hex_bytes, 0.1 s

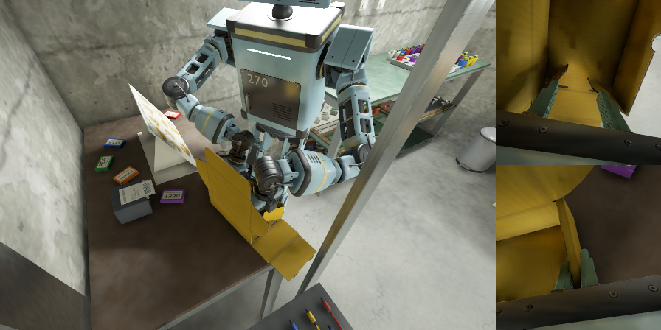R -78 682 580, -34 89 -30, -65 1 76, 9. L 55 636 430, -3 100 6, 79 -2 62, 61. Base. Camera 719, 1 69 72, 100 -2 0

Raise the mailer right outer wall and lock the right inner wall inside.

7E67FA836800800800EC780A7F17DB8387FF7F46FD800800800
